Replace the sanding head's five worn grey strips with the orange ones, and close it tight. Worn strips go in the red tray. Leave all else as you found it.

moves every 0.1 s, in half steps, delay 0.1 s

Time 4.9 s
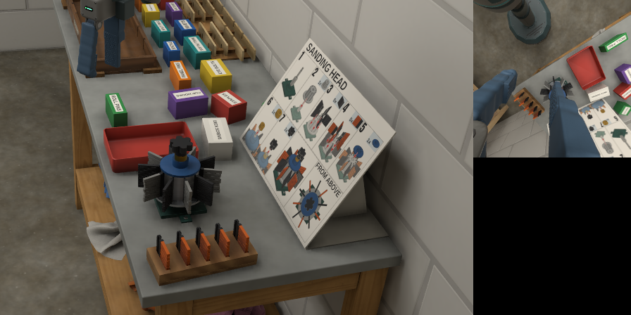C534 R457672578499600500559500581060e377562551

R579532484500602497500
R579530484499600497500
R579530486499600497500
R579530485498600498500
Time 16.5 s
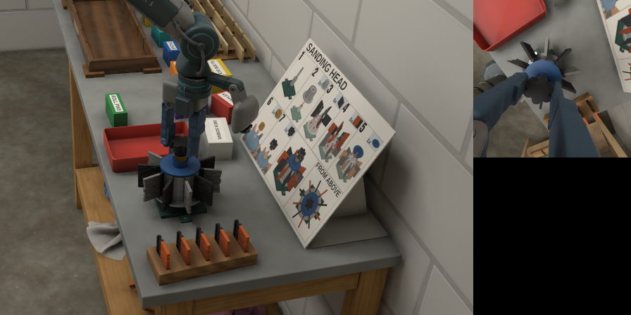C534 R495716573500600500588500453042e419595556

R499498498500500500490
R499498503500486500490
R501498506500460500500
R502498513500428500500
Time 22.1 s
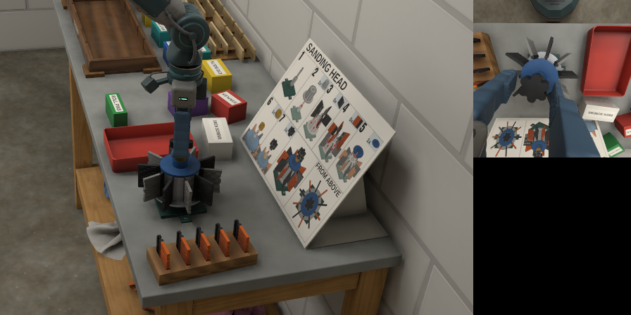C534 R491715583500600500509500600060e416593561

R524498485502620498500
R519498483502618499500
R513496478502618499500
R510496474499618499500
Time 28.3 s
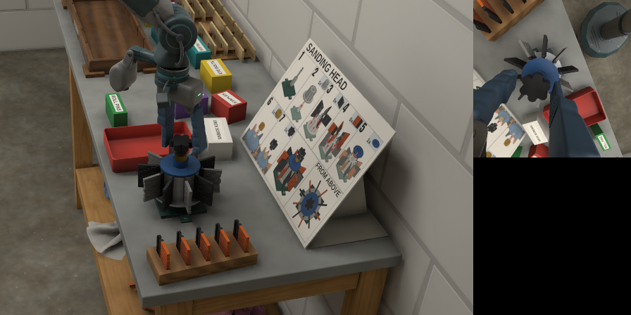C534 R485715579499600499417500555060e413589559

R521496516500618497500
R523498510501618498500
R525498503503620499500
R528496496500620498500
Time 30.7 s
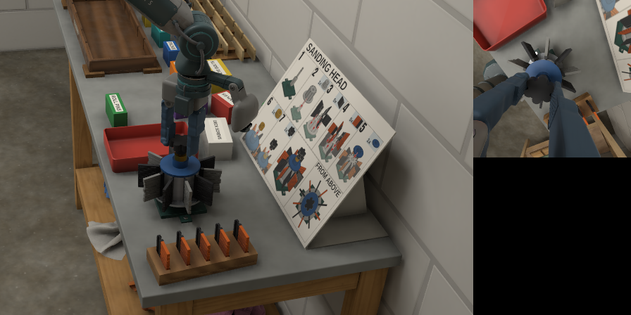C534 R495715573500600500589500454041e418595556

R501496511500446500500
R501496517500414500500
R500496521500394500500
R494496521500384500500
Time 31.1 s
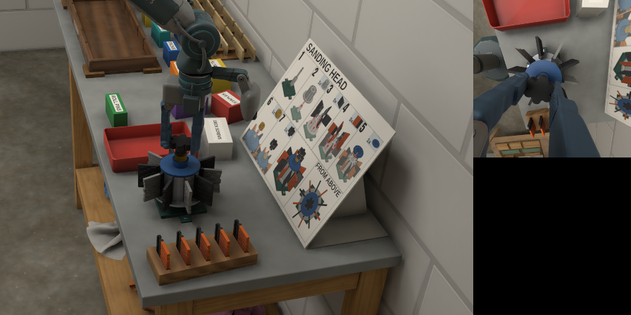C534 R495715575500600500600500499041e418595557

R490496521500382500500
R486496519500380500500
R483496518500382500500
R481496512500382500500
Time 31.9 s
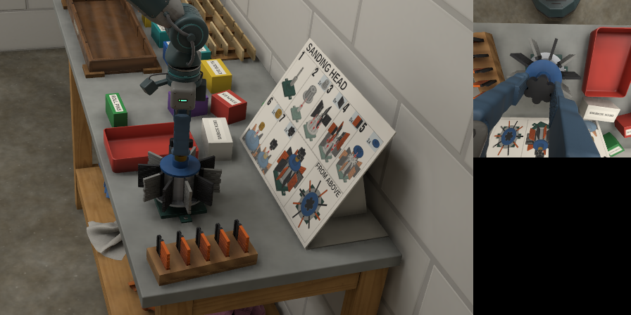C534 R490715580500600500486500599041e416592560

R479498493500380502500
R481498488499382502500
R484498484499382502500
R489498483498380501500
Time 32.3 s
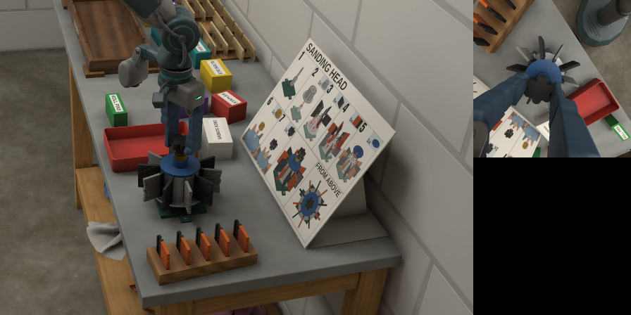C534 R486715578500600501416500554041e414590558

R493498481498380501500
R497498480498382500500
R502498482498382500500
R505498483498380500500
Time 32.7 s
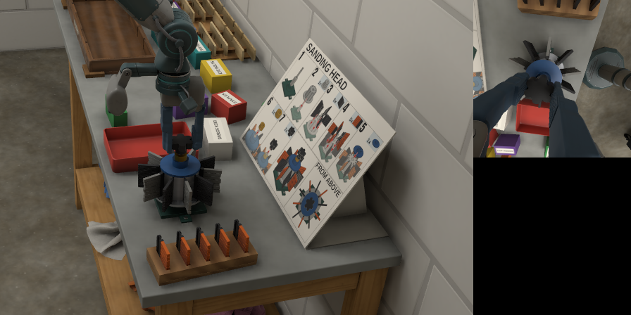C534 R485715574500600501404500471041e413589556

R509498484498380499500
R514498488497382498500
R515498492496386498500
R514498497497402499500
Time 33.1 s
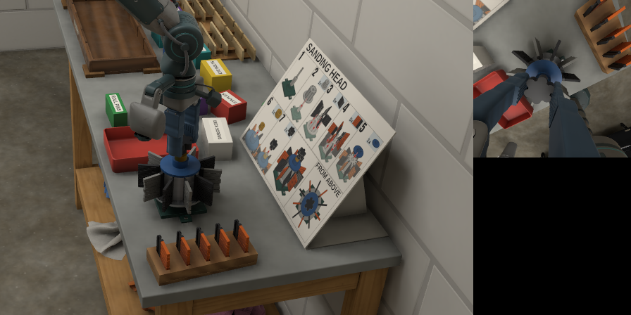C534 R488715571499600501460500408041e415590554

R510498499497426499500
R504498499498460498500
R500498500498486498500
hold
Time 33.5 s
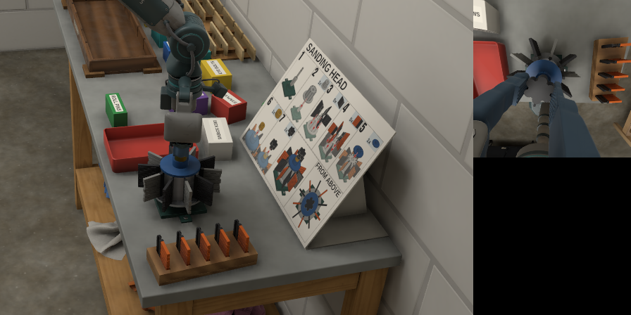C534 R491715570499600500504500400041e416591554

hold
R496498500498500498519
hold
hold
R498496502500500500500
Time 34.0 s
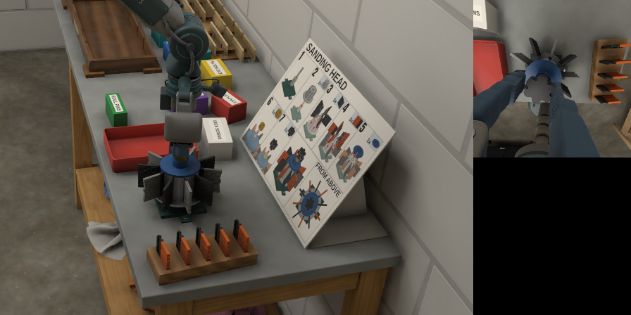C534 R491715570500600500504500400057e416591554

R496496502500504500500
R492496496500526500500
R484498491500554500500
R478498496500586500500
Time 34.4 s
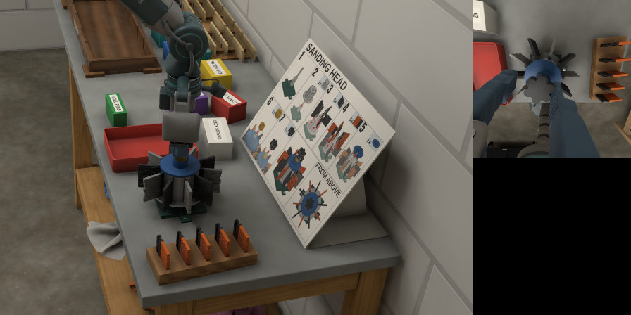C534 R490715570500600500497500400060e415591554

R475498506500608500500
R475498514500618500500
R479496519500618500500
R482496525500618500500
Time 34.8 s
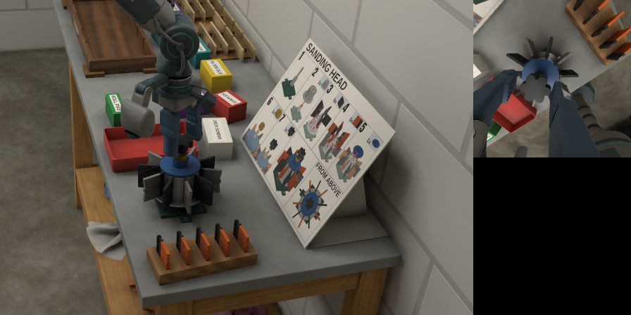C534 R486715570500600500432500427060e413588554

R488498528500618500500
R495498528500620500500
R501498529500620500500
R507498526500618500500
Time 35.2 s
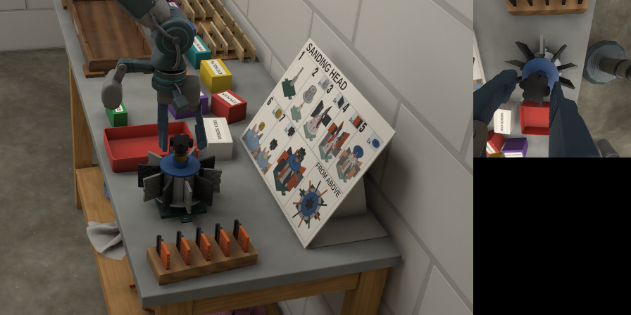C534 R483715576500600500400500504060e412588557

R510498524502618499500
R516498519501618497500
R521496516500618497500
R523498510501618498500
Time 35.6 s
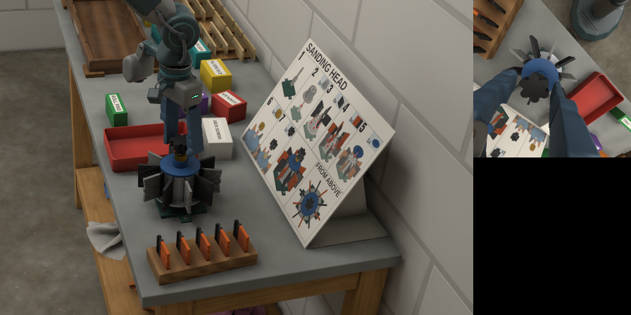C534 R486715581500600500438500579060e414590560

R525498503503618499500
R528496496500620498500
R526496493500620498500
R522498487500618498500
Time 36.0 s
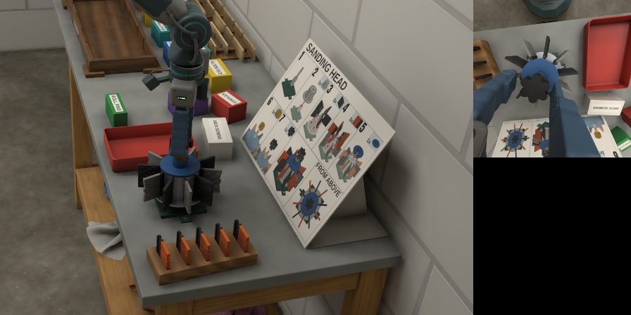C534 R492715582500600500520500598060e416594560

R519498483502618499500
R515498477502618499500
R510496474500618497500
R504496472499618497500
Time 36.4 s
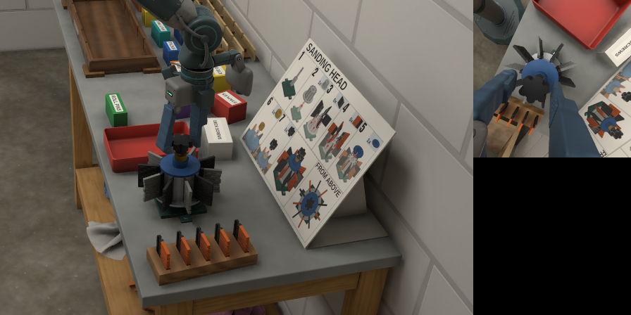C534 R496715579499600500588501548060e419596559

R499496475501614498500
R492498479500598500500
R484498486500574500460
R486498496498540501460
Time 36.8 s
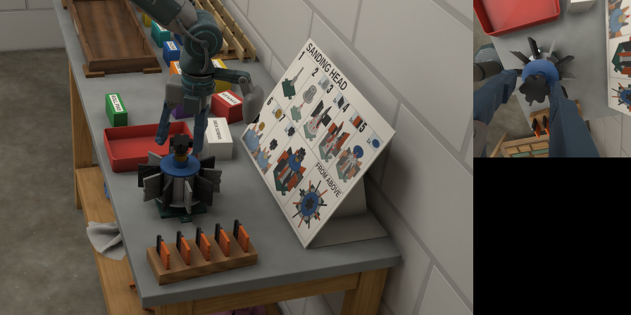C534 R497715574500600501595500470060e419595556

R493496499500514500460
R496498502500500500460
R498498501500494500490
R498498505500472500490
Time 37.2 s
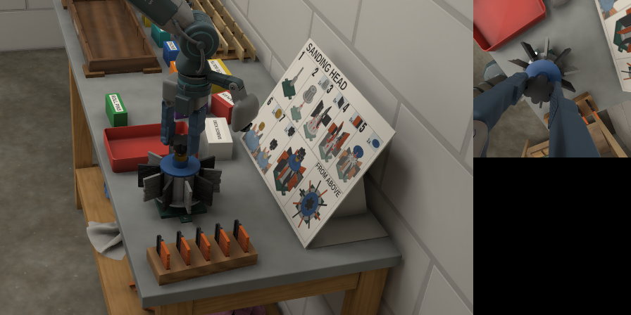C534 R495715573500600500588500453042e418594556

R499498512500444500490
R498498516500414500500
R497498520500394500500
R492498521500382500500
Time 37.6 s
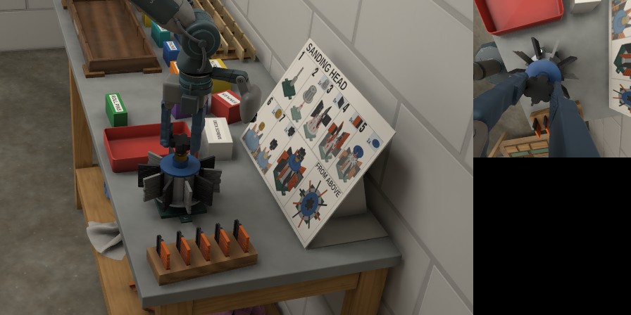C534 R496715575500600500599500488042e418595557

R488498521500380500500
R486498518499380502500
R481498517501382503500
R478498512500382503500
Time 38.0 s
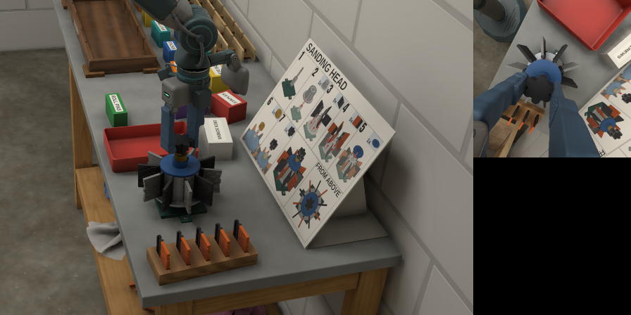C534 R494715579501600500573500568042e417594559

R477498509499380503500
R476498504499380503500
R475498498500382502500
R478498495500382502500
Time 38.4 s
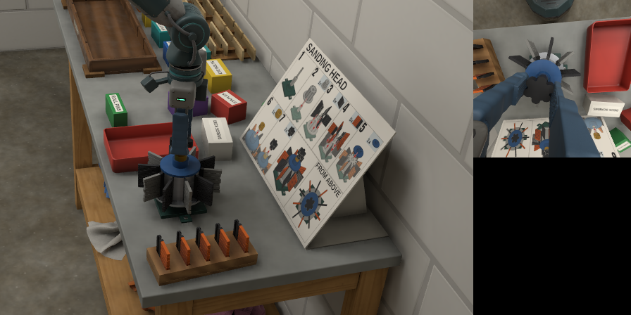C534 R490714581500600500495500600042e415592560

R480498490498380501500
R482498486499380502500
R486498483499380502500
R491496482498382501500
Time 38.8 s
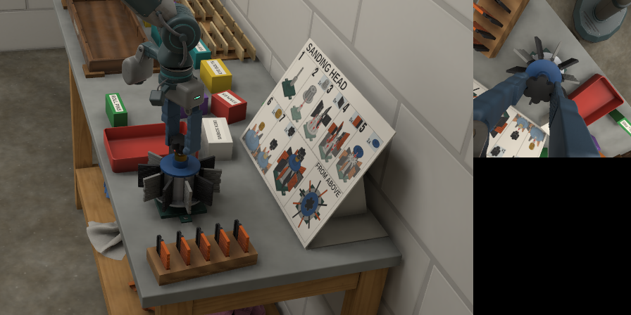C534 R486714579500600501421500561042e413590558

R493496481498382501500
R500494480498380500500
R504494480498380500500
R508492483496380499500
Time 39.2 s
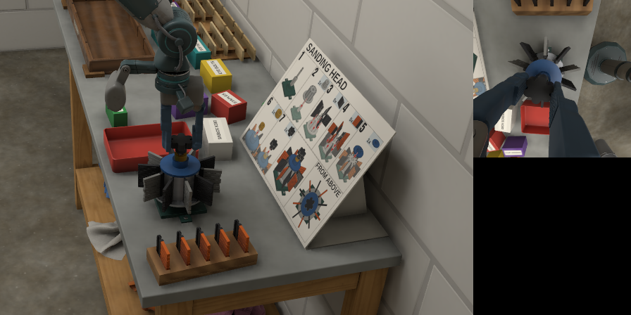C534 R485714574500600501402500479042e413588556

R511492485496384498500
R511494489498402499500
R510496494500426500500
R505496497500460500500
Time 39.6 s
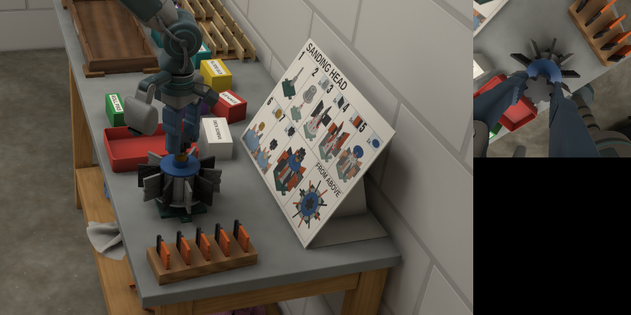C534 R487714571500600500448500415042e414589555

R500496500500486500500
hold
hold
R498476501500502500500
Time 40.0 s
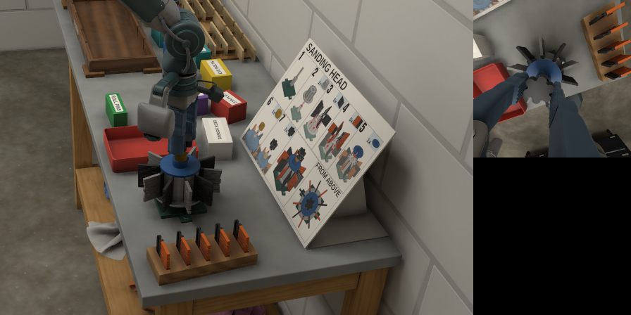C534 R488714571500600500464500407042e414589555

R502458506500510500500
R517464523501538497500
R535490542500570500500
R548516554500592500500
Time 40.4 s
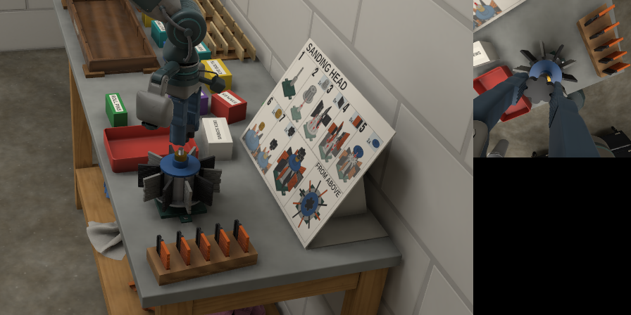C534 R490708572500600500454500411042e413588555

R552532558500600500500
R551538560501602499500
R552536560502602497500
R553536561502602496500
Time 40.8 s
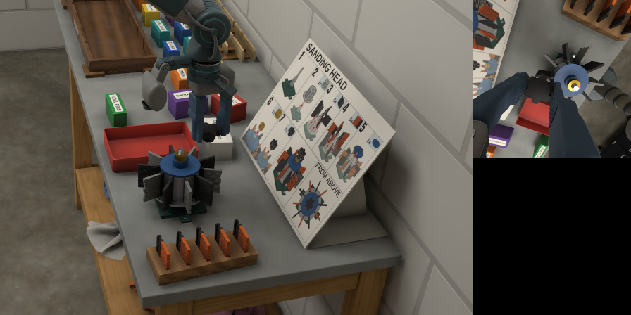C534 R501714584499600499407499462042e421601562

R553538560500602498500
R551540559502602498500
R548544557501596496500
R534556541501570497500
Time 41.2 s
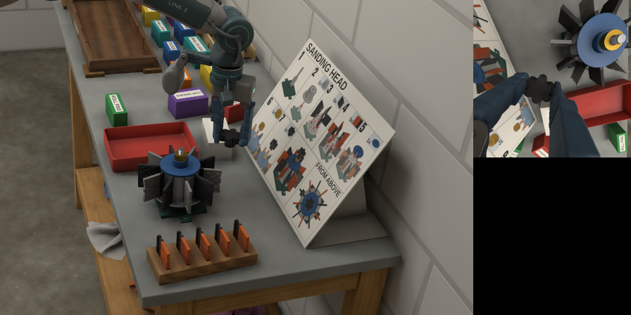C534 R512722597499600499406499535042e429619569

R518568522501540497500
R508570507
R500562500502504499500
R497556497
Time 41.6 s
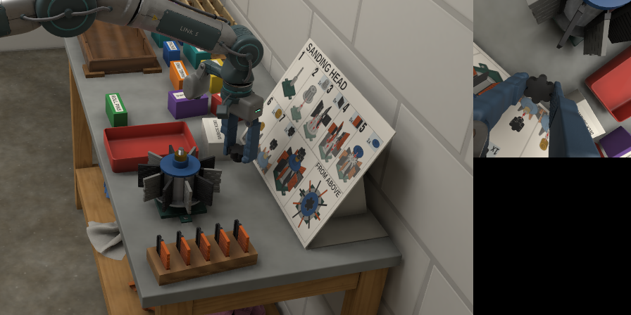C534 R517736603499600499424500565042e433637573

R497550497
R497536500
R497522500500500497518
hold
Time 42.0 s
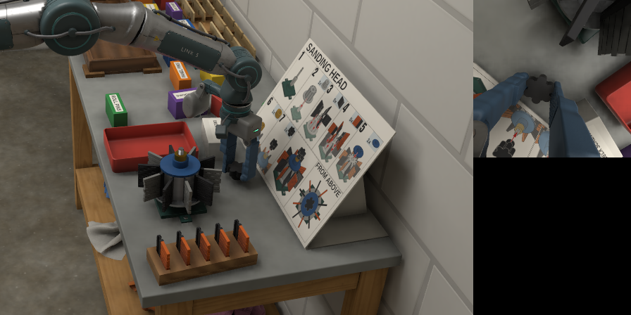C534 R517747603499600500424499565042e434645573

R496500498
hold
hold
hold
